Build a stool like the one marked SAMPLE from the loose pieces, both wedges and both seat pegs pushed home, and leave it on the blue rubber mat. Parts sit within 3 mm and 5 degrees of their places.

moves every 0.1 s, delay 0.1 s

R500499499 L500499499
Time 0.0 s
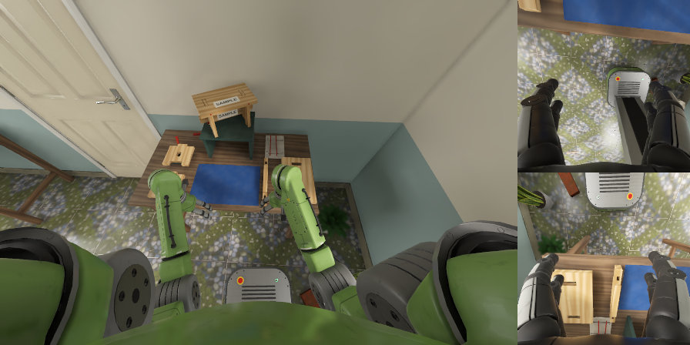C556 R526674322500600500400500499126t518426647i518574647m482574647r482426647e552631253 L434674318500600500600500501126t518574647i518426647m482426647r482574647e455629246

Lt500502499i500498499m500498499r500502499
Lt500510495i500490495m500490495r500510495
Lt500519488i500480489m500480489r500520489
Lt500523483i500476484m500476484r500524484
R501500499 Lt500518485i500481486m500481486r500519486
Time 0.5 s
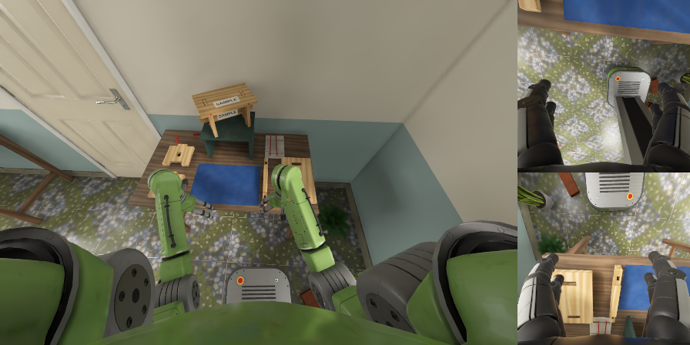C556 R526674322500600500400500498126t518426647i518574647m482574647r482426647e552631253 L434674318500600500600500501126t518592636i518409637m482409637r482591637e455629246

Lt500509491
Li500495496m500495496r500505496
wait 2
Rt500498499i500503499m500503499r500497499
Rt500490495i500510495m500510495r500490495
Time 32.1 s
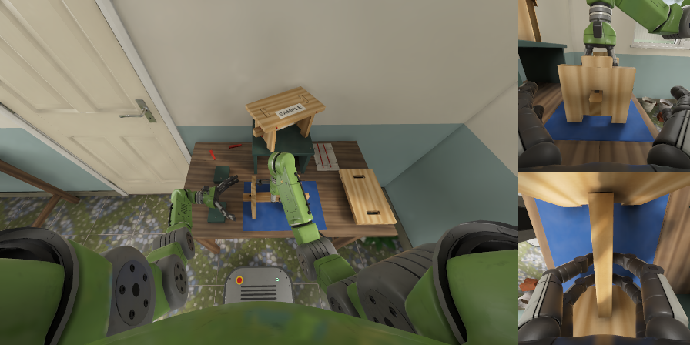C556 R524682342500600501499499600017t518483645i518516645m482517645r482483646e547637270 L480677338600499501501499400126t518596631i518404633m482404632r482596632e442636276

hold
hold
hold
Lt500499502i500500501m500501501r500499501
Lt500494506i500505505m500506505r500494505
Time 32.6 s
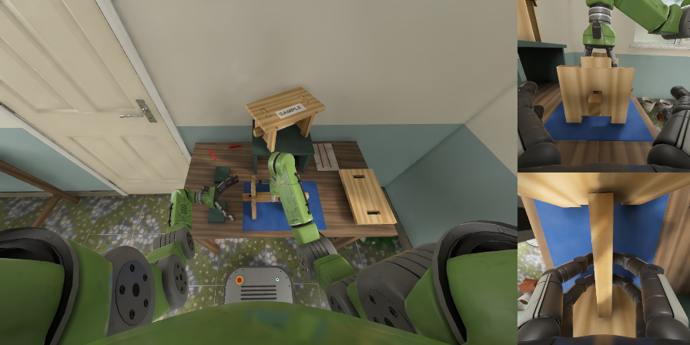C556 R524683342500600501499499600017t518483645i518516645m482517645r482483645e547637270 L480677338600499501501499400126t518596631i518404633m482404632r482596632e442636277

Lt500486511i500514510m500514510r500486510
Lt500482512i500520512m500519512r500481512
Lt500484510i500517510m500517510r500483510
hold
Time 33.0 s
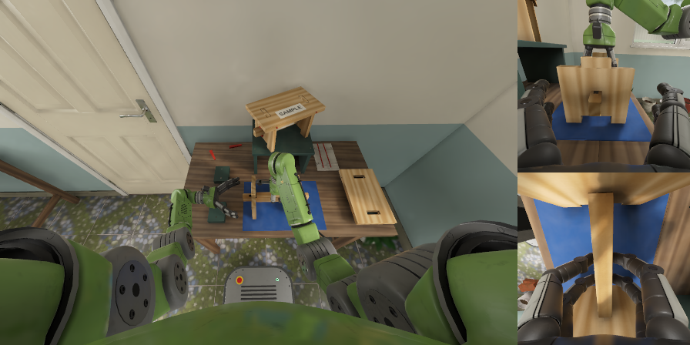C556 R524683342500600501499499600017t518483645i518516645m482517645r482483645e547637270 L480677338600499501501499400126t518580643i518419643m482418643r482582643e442636277

hold
hold
Li500501500
R501501499t500512495i500481492m500480491r500521491 Lt500495500i500506500m500506500r500494500
Rt500499500i500499500m500499500r500501500 Lt500489500i500512500m500511500r500489500
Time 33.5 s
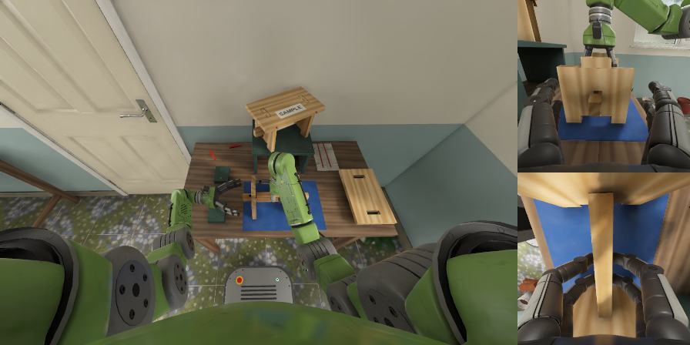C556 R524683342500600501499499600017t518483645i518516645m482517645r482483646e547637270 L480677338600499501501499400126t518574647i518426647m482426647r482574647e442636277

Ri500501500m500501500r500499500 Lt500489500i500511500m500511500r500489500
Rt500499500i500501500m500501500r500499500 Lt500491499i500510499m500511499r500489499
Rt500499500i500501500m500501500r500499500 Lt500494499i500511499m500511499r500489499
Rt500498500i500502500m500502500r500498500 Lt500495500i500511500m500511500r500489500
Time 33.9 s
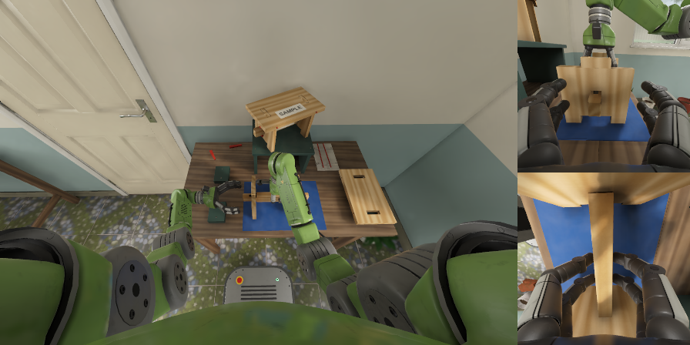C556 R524683343500600501499499600022t518481646i518519646m482519646r482481646e547637270 L480677338600499501501499400104t518560647i518440647m482441647r482559647e442636277

Rt500498500 Lt500494500i500512500m500512500r500488500
Lt500493500i500513497m500513497r500487497
R500494498t500499500i500502500m500502500r500498500 L499499500499499501500t500492500i500512493m500512493r500488493
R500485499t500498500i500503500m500503500r500497500 L496498503496496503500t500492500i500513487m500513487r500487487
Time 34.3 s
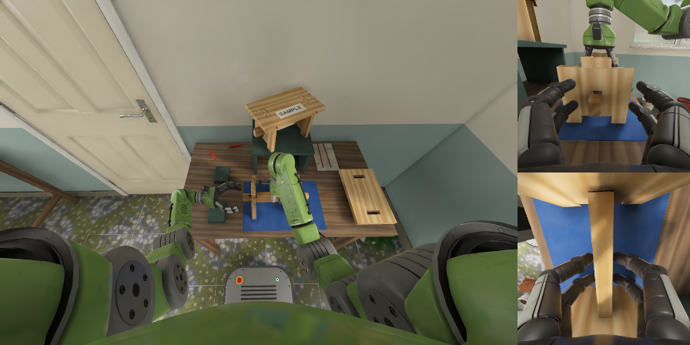C556 R524683342500600501499499600026t518479646i518521646m482521646r482479646e547637270 L480677338600499501501499400081t518553647i518456645m482456645r482544645e442636276

R500470499t500498501 L491498507490490506500t500491498i500512487m500512487r500488487
R501453499i500502501m500502501 L485498511483484509500t500491494i500511491m500511491r500489491
R498446497500497500500 L481498514479479512500t500491491i500510496m500510496r500490496
R495450494501491501500 L479497517478477514500t500490488i500509499m500506499r500494499
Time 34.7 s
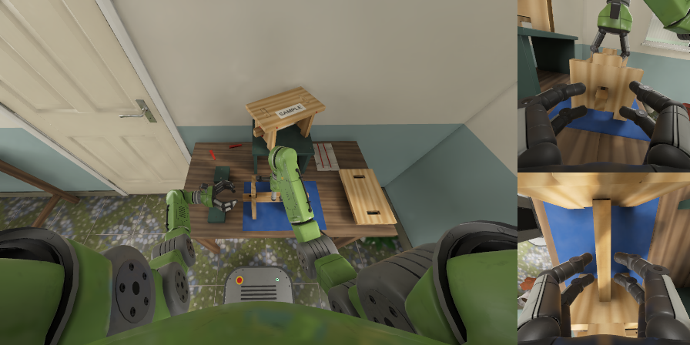C556 R524672342500600502499498600031t518477646i518523646m482523646r482477646e546634271 L477677341599508513514486402057t518542644i518470632m482470632r482530632e444638270

R490464488502482502500 L479497518477476515500t500489490i500506500m500505500r500495500
R485479482503473503500 L479497519476476515500t500490493i500505500m500505500r500495500
R482490478503468503500 L479498519476476514500t500493497
R481495478504465504500 L479498520477476514500t500494499
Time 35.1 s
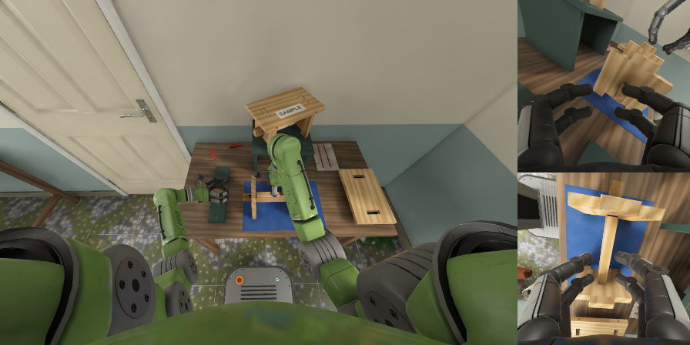C556 R519656337496600505470494595031t518476647i518524647m482524647r482476646e546626267 L466677351584539538553460425033t518528631i518479631m482478631r482522631e449637259

R480497478504464504500 L480498520477477515500t500495500
R479497477504464504500 L481497519477477515500t500496499i500502499m500502499r500498499
R480496477504465505500 L483497516481480512500t500495498i500507497m500506497r500494497
R480496477504465505500 L488498511487486509500t501500500i500500499m500501500r500499500
